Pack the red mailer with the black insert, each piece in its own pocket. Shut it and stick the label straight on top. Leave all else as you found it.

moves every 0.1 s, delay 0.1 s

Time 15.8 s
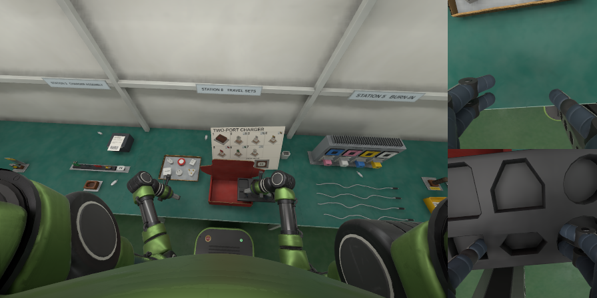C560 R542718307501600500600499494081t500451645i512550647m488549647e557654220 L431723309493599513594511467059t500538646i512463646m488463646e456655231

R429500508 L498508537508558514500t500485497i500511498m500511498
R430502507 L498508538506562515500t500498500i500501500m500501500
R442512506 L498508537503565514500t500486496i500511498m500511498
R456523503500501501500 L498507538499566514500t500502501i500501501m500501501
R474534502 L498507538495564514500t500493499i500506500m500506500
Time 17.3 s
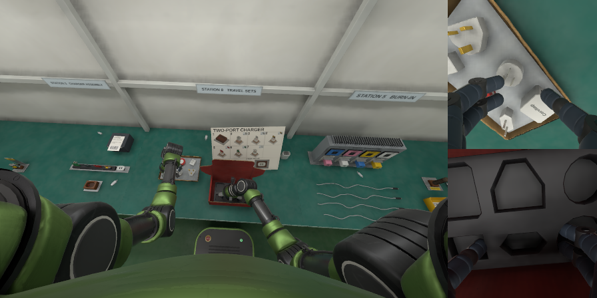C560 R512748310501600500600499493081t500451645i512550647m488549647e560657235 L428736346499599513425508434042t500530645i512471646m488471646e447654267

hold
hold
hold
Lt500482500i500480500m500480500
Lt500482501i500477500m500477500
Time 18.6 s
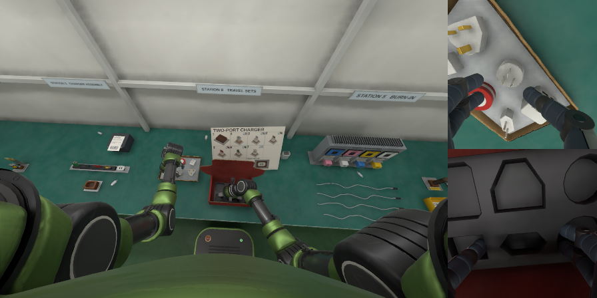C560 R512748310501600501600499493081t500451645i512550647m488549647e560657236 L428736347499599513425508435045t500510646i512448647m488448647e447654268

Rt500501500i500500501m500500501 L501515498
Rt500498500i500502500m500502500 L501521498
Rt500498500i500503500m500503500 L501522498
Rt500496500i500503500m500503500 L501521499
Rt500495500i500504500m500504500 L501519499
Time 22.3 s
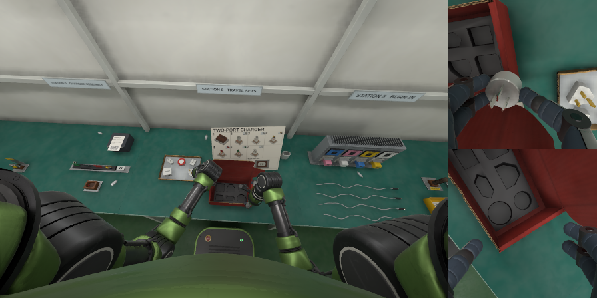C560 R539715307496593535537468587093t500444645i512555647m488555647e562654219 L481723328510599508405507531032t500504643i512455647m488455647e446657244

R537494495508449480500 L565500497
R530495496504454481500 L554500497
R525496497501458481500 L544500497
R524495498499460481500 L541500497
R528495500497457481500 L548501497
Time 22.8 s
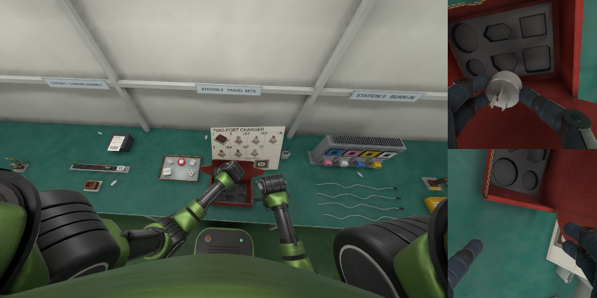C560 R551713306494591540468460586093t500444645i512555647m488555647e562653214 L504723327510599507406507533032t500504643i512455647m488455647e455656255

R535494501495453480500 L556503497
R540495502493449479500 L552511498
R543495502492446479500 L541520498
R544495502492445480500 L525529498
R544494502492444482500 L512534498
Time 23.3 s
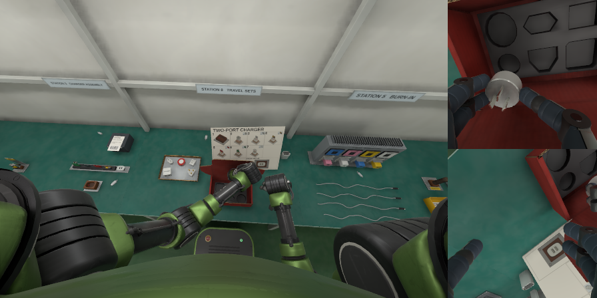C560 R565711307495595529414481547093t500444645i512555647m488555647e560653213 L522727326510599507406507532032t500504643i512455647m488455647e466653263

R543494502492444483500 L504535498
R543495502491444485500 L500532499
R541495503489447488500 L499522499
R538495504487453490500
R531496504487463493500
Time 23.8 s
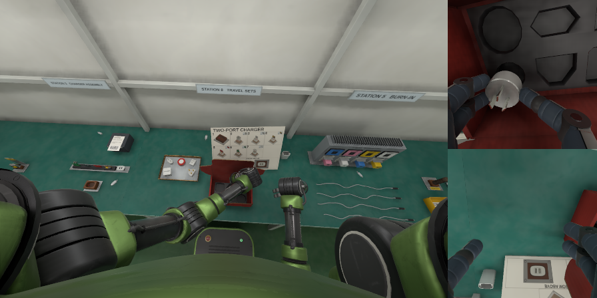C560 R582709308497599513403500477093t500444645i512555647m488555647e554652211 L524740326511599507406508532032t500504643i512455647m488455647e472651266

R523497502489473495500
R514497501493483497500 L499500499
hold
hold
hold
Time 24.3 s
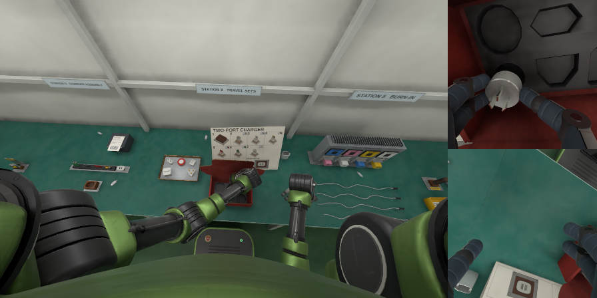C560 R590708308500600500414500448093t500444645i512555647m488555647e551653216 L524740326511599507406508532032t500504643i512455647m488455647e472651266

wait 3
R499500499
R498500499
L499499500
R497500499
hold
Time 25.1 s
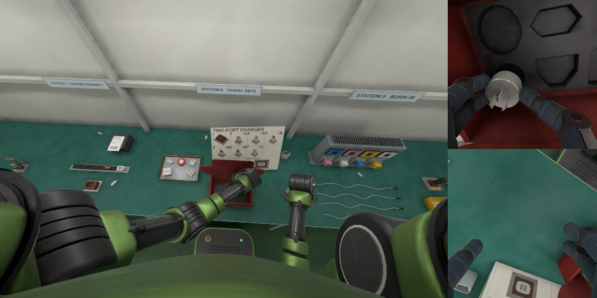C560 R590708308500600500415500448093t500444645i512555647m488555647e551653216 L524740326511599507406508532032t500504643i512455647m488455647e472651266

hold
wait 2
L499503498499500500500
L498507497
L498509497498500500500
L498510497
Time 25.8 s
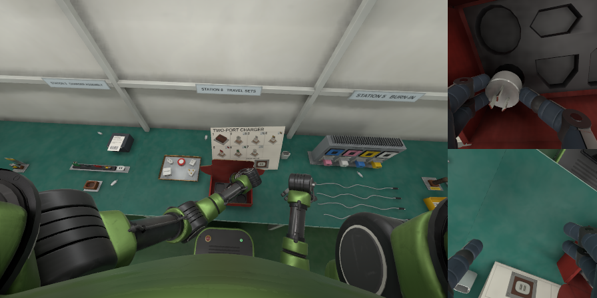C560 R590708308500600500415500448093t500444645i512555647m488555647e551653216 L524741326511599506406508532032t500504643i512455647m488455647e473651267

L499510498
L499510499
L499507499
hold
hold
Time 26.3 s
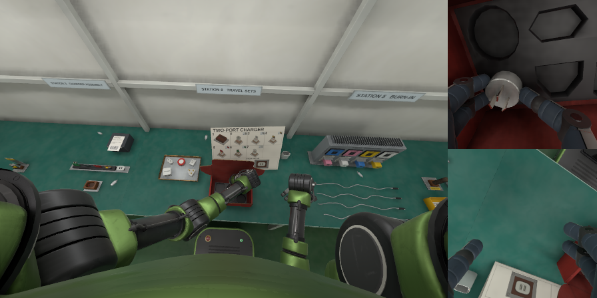C560 R589708308500600500415500448093t500444645i512555647m488555647e551653216 L524745326511599505406508532032t500504643i512455647m488455647e474650268

hold
hold
Lt500508504i500494500m500494500
Lt500511504i500492499m500492499
Lt500511504i500491499m500491499
Lt500511504i500497500m500497500
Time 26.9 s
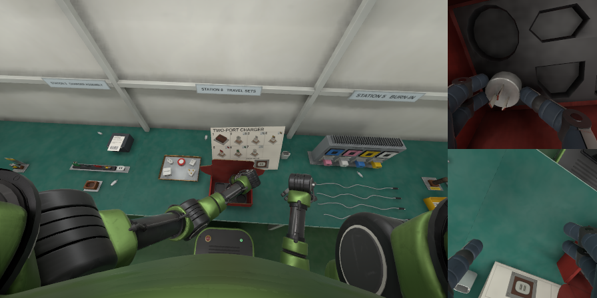C560 R590708308500600500415500448093t500444645i512555647m488555647e551653216 L524745326511599505406508532038t500507645i512451647m488451647e474650268

Lt500510503i500502500m500502500
Lt500508503i500504501m500506501
Lt500506502
Lt500503501m500502500
Lt500500501i500501500
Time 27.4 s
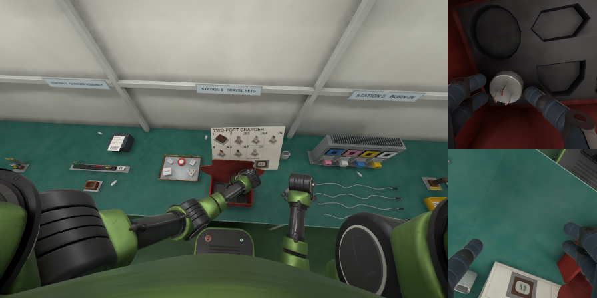C560 R589709309500600500415500448093t500444645i512555647m488555647e551653216 L524745326511599505406508532042t500511646i512451647m488453647e474650269

Lt500498500
Lt500496500m500499500
Lt500496499
R500499499 Lt500496498
Lt500499498
L500499499t500502499
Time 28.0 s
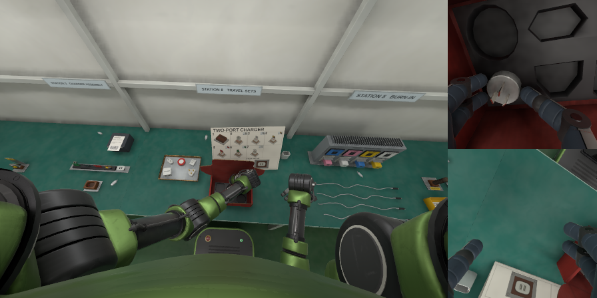C560 R590708308500600500415500448093t500444645i512555647m488555647e551653216 L524745326510599505406508532037t500506645i512451647m488452647e474650268

L500489499t500505501
L499477499t500505502
L499463499t500502502
L496453498500498500500t500500501m500499500
L487454496500490499500t500499500
